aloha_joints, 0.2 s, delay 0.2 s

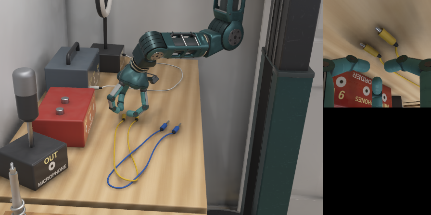R joints -33 -6 104 -37 -91 -67, 393 125 31, 31 20 -93, -27 96 12, 28, tips 0 -22 136, 19 11 136, -19 11 137. Torso joints 841. Base. Camera 297 1337 649, -2 -90 -44, -100 1 3
[-0.581, -0.097, 1.807, -0.654, -1.592, -1.168, 0.19, 0.000, -0.022, 0.136, 0.019, 0.011, 0.136, -0.019, 0.011, 0.137, 0.841, 0.000, 0.000, 0.000]

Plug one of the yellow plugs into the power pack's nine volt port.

[-0.597, 0.051, 1.636, -0.694, -1.654, -1.531, 0.19, 0.000, -0.023, 0.137, 0.019, 0.011, 0.136, -0.019, 0.011, 0.137, 0.841, 0.000, 0.000, 0.000]
